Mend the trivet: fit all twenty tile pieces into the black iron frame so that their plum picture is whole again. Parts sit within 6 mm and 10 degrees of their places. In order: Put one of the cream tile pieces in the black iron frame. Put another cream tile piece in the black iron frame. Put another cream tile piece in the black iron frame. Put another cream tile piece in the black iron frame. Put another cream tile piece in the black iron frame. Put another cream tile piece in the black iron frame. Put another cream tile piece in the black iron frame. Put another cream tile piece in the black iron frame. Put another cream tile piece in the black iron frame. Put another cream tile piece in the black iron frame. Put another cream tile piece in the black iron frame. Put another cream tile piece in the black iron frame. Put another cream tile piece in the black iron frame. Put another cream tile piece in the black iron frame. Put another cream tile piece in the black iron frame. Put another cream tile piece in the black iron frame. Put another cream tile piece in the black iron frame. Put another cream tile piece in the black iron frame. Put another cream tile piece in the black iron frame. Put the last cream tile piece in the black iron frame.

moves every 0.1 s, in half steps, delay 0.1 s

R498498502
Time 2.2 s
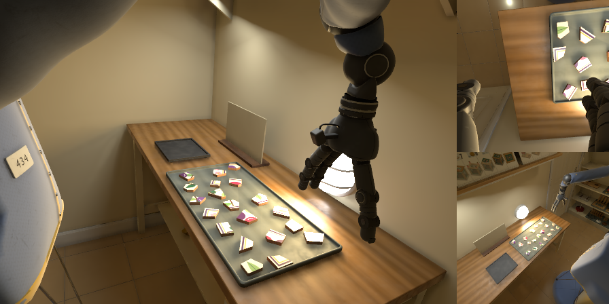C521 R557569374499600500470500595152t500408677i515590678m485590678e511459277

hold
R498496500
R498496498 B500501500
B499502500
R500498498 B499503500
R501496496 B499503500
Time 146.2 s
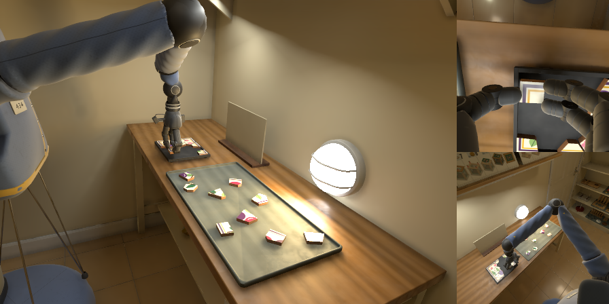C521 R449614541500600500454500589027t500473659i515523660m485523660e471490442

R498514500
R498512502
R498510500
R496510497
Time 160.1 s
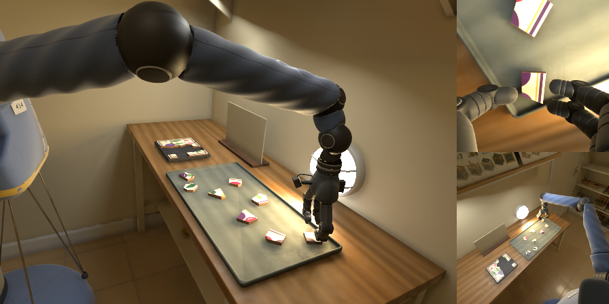C521 R568615417500600500505500600040t500468659i515531660m485531660e470500375

R497522504
R495524503
R496520501
R498514502e506526501
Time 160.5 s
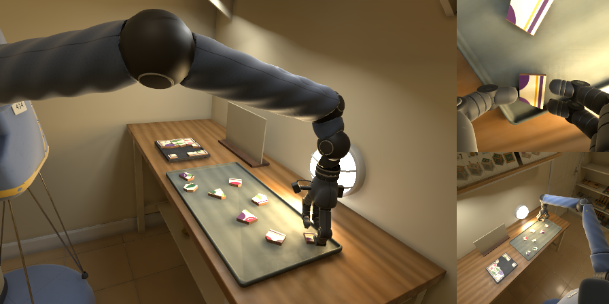C521 R568620417499600500505500600040t500468659i515531660m485531660e470503375

R498508502e504526499
Re505522503
hold
hold
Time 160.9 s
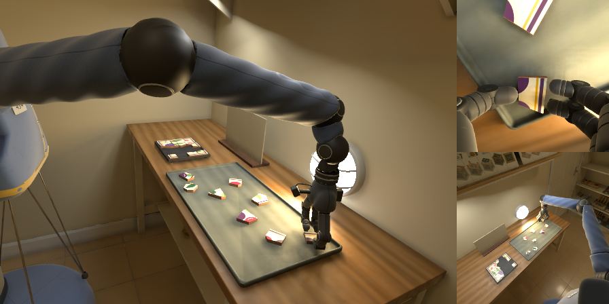C521 R568622417500600500506500600040t500468659i515531660m485531660e471506374

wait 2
Rt500508500i500495500m500495500
hold
Ri500495500m500495500
Rt500498499i500499500m500495500
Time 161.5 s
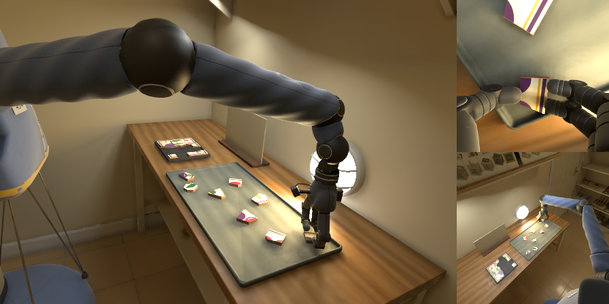C521 R568622417500600500505500600031t500474660i515528660m485527660e471506374

Rt500499498m500499499
Rt500501498i500498499m500498499
Rt500504498i500496498m500498498
hold
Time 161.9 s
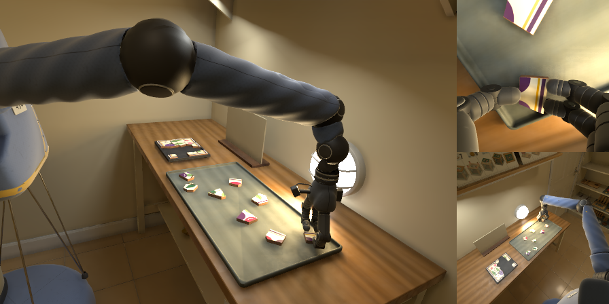C521 R568622417500600500505500600031t500472658i515527660m485526660e471506374

R498484502t500505498m500497498
R498464502i500496499m500497499
R482448517500494498500
R459446543500486500500
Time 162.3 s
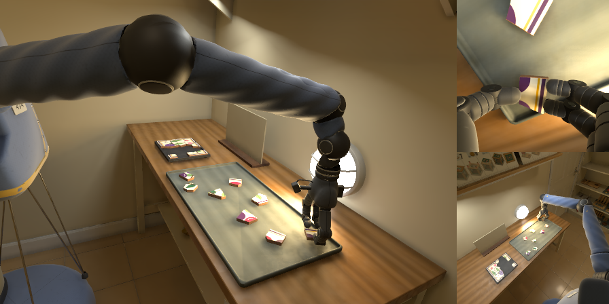C521 R568618417500600500505500600031t500472659i515527660m485526660e470504374

R437456569500476500500m500496499e490468498
R423476589500470500500e493472503
R413492597500466502500e497484505
R411498599500464502500e500486512
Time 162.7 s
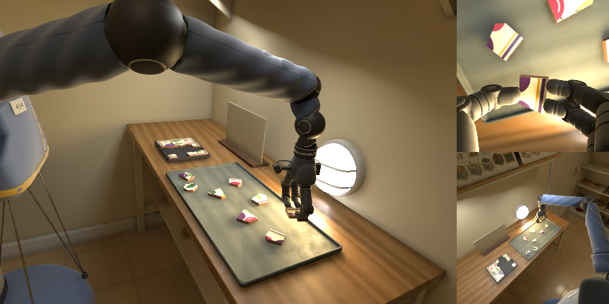C521 R555611433501600500486500599031t500472659i515527660m485526660e467496371

R411500599500462502500
R411496601502460502500
R411496601502458502500e506488530
R411496599502456502500e507486536
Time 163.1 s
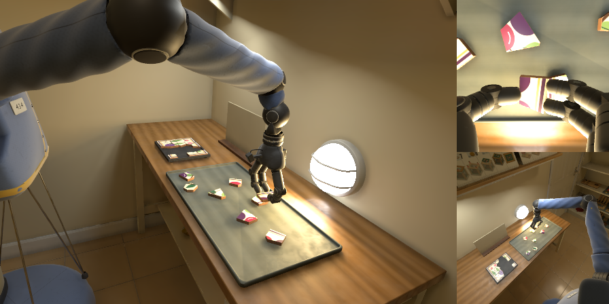C521 R536611453501600500459501591031t500472659i515527660m485526660e467493374

R411496601502456502500e508486542
R411498601502454502500e509490547
R411498601500454500500e510490553
R411496599500454500500e511490557
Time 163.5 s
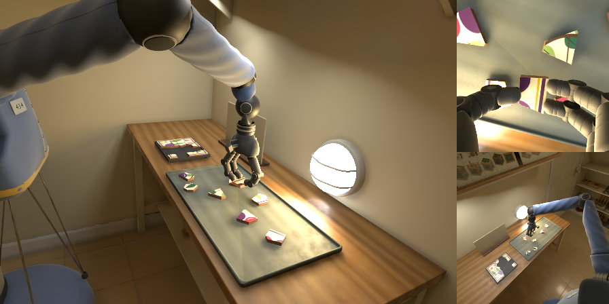C521 R517611474500600500431501572031t500472659i515527660m485526660e468488382

R411496599502452502500e510488563
R411496601502452502500e509488569
R411498599502454502500e506490573
R413498599502454502500e505492576
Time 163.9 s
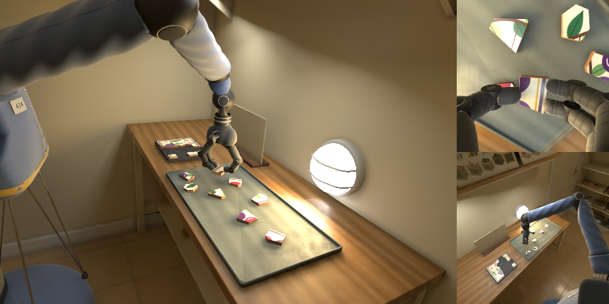C521 R498611495501600500410501544031t500472659i515527660m485526660e469484396

R413496599500454500500e504492582
R411496599500454500500e501492586
R411496599502456500500e497490589
R411496599502456502500t500505499i500495498
